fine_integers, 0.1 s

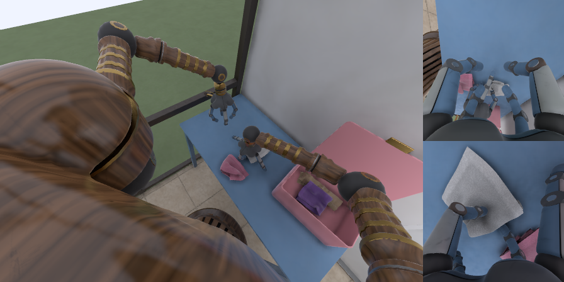R 596 104 814, 21 -7 -98, -93 30 -22, 45, tips 0 -32 178, 140 0 163, 0 32 178, -146 0 158. L 644 337 959, -4 -20 -98, 70 69 -17, 70, tips 0 45 179, 44 0 179, 0 -44 179, -44 0 179. Base. Head 35 58. Camera 94 43 1686, 43 30 -85, 57 -82 0
59561,10394,81351,-17587,24287,-2664,4506,0,-3222,17832,13992,26,16284,-2,3244,17810,-14605,6,15758,64380,33664,95881,11705,28523,-3120,6954,0,4491,17904,4429,-12,17891,35,-4423,17883,-4435,-20,17886,0,0,0,6125,10118

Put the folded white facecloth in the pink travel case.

60027,10195,81189,-17417,24047,-3174,3913,0,-2822,17932,14553,26,15720,-2,2944,17909,-14550,7,15762,64401,33668,95867,11705,28528,-3116,7045,0,4484,17907,4468,-12,17903,35,-4462,17895,-4475,-20,17897,3,1,1,6107,10119
